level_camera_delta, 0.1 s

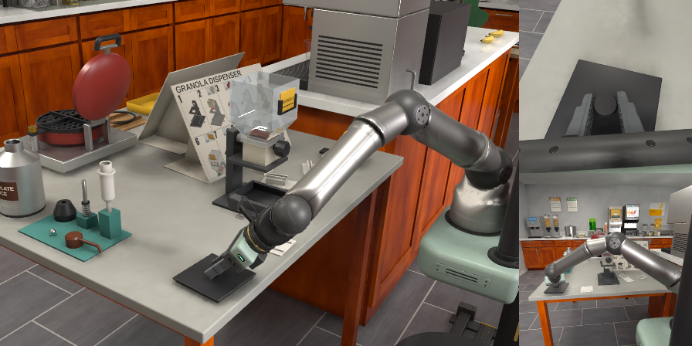R -69 677 1023, -68 71 20, 28 -1 96, 29. Base. Camera 709, 2 41 91, 100 -4 0

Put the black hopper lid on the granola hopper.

R500498500500500500472 B500500500
